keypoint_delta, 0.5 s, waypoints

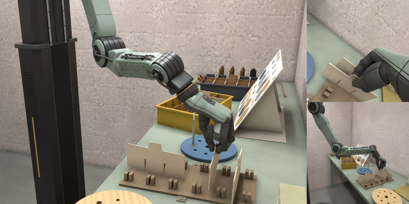R 176 423 890, 6 100 -2, 95 -7 -30, 0, tips 19 48 149, 30 66 150, 9 66 150, -13 49 73. Base. Camera 541, 0 31 95, 100 0 0

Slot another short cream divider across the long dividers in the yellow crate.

R502416556501499503501499503t501509497i499495498m499495498r500502495 B500500500
